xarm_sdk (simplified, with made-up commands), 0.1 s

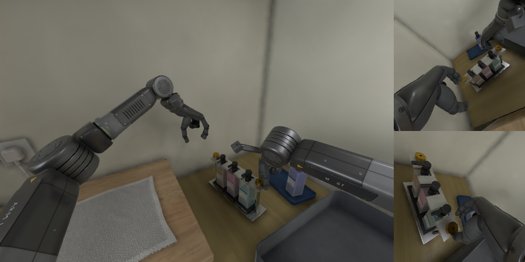R 632 25 910, 0 -1 -100, 100 9 0, 39, tips 9 15 125, 23 69 126, 6 69 125, -10 41 65, -22 39 59. L 629 279 1042, -1 1 -100, -77 64 1, 54, tips 15 -12 124, 24 -81 125, 6 -81 125, -10 -41 66, -22 -39 60. Base. Head 25 14. Camera 170 37 1292, 82 42 -40, 42 -90 -8
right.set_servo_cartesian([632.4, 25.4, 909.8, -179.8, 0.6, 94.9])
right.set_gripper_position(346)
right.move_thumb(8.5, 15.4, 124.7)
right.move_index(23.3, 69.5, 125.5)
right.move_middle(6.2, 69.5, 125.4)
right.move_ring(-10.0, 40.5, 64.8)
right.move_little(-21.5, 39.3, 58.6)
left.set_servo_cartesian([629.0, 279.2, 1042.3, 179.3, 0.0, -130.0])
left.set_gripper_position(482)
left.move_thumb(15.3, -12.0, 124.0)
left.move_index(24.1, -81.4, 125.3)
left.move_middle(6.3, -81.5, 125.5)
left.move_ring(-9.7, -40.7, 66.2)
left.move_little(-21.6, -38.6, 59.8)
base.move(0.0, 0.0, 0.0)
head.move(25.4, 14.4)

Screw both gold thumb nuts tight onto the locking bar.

right.set_servo_cartesian([633.2, 33.9, 909.2, -180.0, 0.2, 94.4])
right.set_gripper_position(202)
right.move_thumb(36.0, 44.9, 117.6)
right.move_index(23.3, 69.7, 125.6)
right.move_middle(6.2, 69.0, 124.9)
right.move_ring(-10.0, 40.5, 65.9)
right.move_little(-20.9, 39.3, 59.5)
left.set_servo_cartesian([629.6, 280.3, 1041.7, 179.4, -0.1, -130.0])
left.set_gripper_position(486)
left.move_thumb(15.1, -11.3, 123.7)
left.move_index(24.7, -81.4, 124.9)
left.move_middle(6.3, -81.7, 125.5)
left.move_little(-21.4, -38.5, 59.8)
base.move(0.1, 0.0, 0.0)
head.move(25.2, 14.4)
